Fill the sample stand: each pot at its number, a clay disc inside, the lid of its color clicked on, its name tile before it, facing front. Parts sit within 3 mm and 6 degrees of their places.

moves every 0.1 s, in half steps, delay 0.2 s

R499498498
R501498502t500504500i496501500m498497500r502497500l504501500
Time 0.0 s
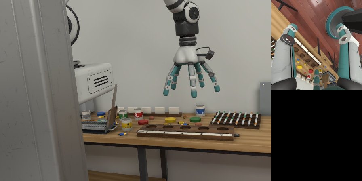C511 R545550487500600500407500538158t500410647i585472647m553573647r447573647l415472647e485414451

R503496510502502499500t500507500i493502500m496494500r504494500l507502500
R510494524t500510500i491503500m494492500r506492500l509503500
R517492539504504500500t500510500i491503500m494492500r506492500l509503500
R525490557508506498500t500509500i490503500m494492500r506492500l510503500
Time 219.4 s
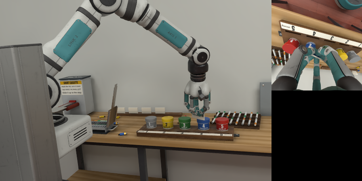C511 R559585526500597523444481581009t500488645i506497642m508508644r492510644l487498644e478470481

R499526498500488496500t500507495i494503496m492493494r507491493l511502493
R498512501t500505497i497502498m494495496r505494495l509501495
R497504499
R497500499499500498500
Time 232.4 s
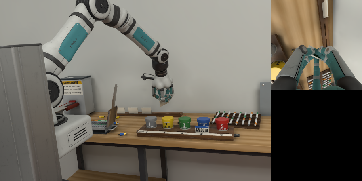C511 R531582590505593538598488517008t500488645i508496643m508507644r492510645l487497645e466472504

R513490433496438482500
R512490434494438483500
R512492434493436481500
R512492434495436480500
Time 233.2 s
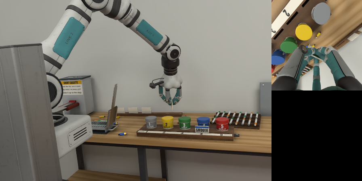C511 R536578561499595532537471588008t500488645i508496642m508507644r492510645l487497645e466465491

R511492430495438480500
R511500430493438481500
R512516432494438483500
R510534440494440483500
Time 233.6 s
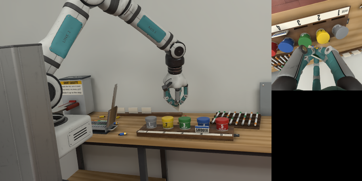C511 R539577546499596528489472595008t500488645i508496642m508507644r492510645l487497645e465462485

R507552454494444483500
R504558467495452484500
R501554483497460488500
R500542493499472491500
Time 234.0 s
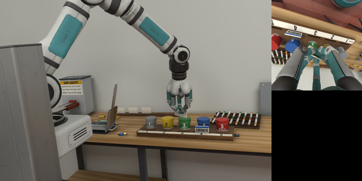C511 R542584533500597523445481582008t500488645i508496642m508507644r492510645l487497645e468463483

R498530497500484496500
R496516498t500505497i496503497m494495495r507492494l511502494
R497506499499500498500
R499502498
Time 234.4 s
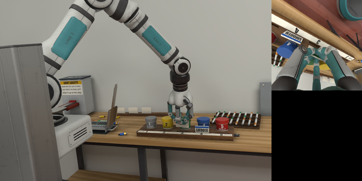C511 R542594531501598522428486567008t500488645i508496642m508507644r492510645l487497645e472466484

hold
R499498498
hold
hold
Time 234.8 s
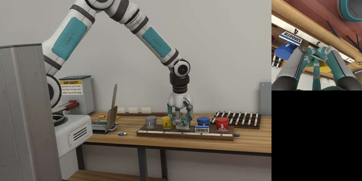C511 R542595531502598522427486567009t500487645i509496643m508508644r492510645l486497645e472466484

hold
R497506499503500498500
R497512499506500499500
R499512498
R499508498
R498504497
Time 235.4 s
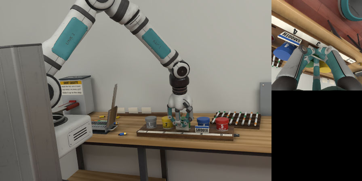C511 R542597531502597524427485567009t500487645i509496643m508508644r492510645l486497645e473467484

R497500495
R499500494
R500500493
R501500495499500498500
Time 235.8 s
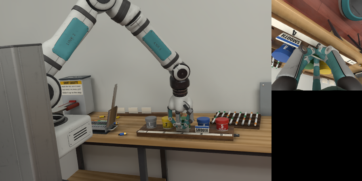C511 R542598531502597524427485567009t500487645i509496643m508508644r492510645l486497645e473467484

R501500497
R498502501495500496500
R498504504492500495500
R496504505494500494500
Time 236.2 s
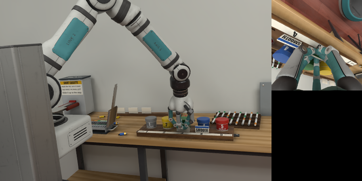C511 R542599530503597524427486567009t500487645i509496643m508508644r492510645l486497645e474467484

R495506503499500494500
hold
hold
hold
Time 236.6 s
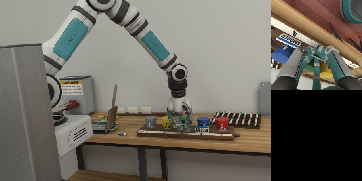C511 R542600531507598520427491568009t500487645i509496643m508508644r492510645l486497645e473467486

R502500499504492495500m493495496l511502494
R502502499506486491500t500503499i498502499m495497498r505495496l507501496
R501500497506490494500t500496501i506499502m501505501r500502499l499498499
Rt500490502i513497504m506510503r496508501l492496501
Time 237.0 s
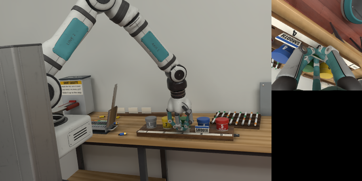C511 R542600531508597522425492566009t500487645i509496643m508508644r492510645l486497645e473467486

Rt500489502m506511503r496508501l492496501
Rt500490501i509498502m506510502r496508501l492496501
Rt500496501i504499501m502504501r498504501l496498501
Rt500499500r499501500l499499500
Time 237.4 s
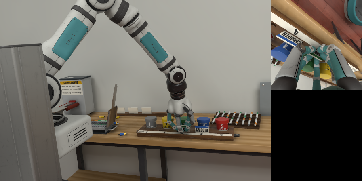C511 R542601531509597524422492562025t500479646i518494646m512516646r488516646l481494646e473467485

Rt500501500m499499500
R499496498t500499500i503499500m501501500r499501500l499500500
R499492498
R499486498
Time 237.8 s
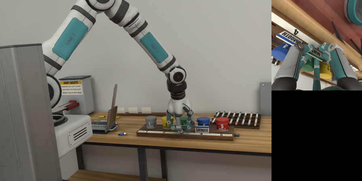C511 R542601531509597524422492562033t500475647i522493647m514520647r486520647l477492647e473467485

R498484497
R495480496
R493468497501508502500
R494454501503518505500t500499500i501500500m501501500r499501500l498499500
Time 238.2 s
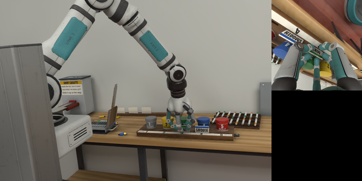C511 R543598531510597524422492562036t500474647i525492647m515521647r485521647l476492647e472466484

R486448516503528510500t500496500i504499500m502503500r497504500l496498500
R479450534504540514500
R472460554505550516500i503499500l497499500
R471472567506558517500
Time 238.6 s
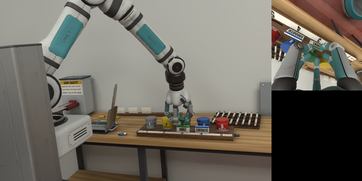C511 R541590532509596525431488571038t500473647i526492647m516522647r484522647l475492647e467462483

R468484574508562521500
R469492573510562520500
R472494569509562518500
R471496567508562521500
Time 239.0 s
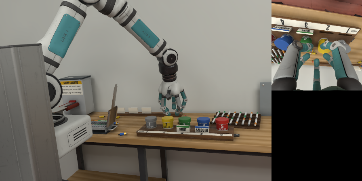C511 R535584546507596526468478592044t500470647i528491647m517524647r482524647l472491647e463461486

R471496564510562520500
R473496563510562520500
R473496563508562521500
R473496563507562519500
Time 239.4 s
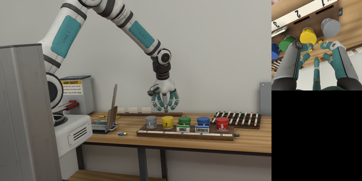C511 R529583561505596529516471594044t500470647i529491647m517524647r482524647l472491647e461463492

R473496563507564519500
R474496561510564520500
R474498561510562520500
R475496562509562518500
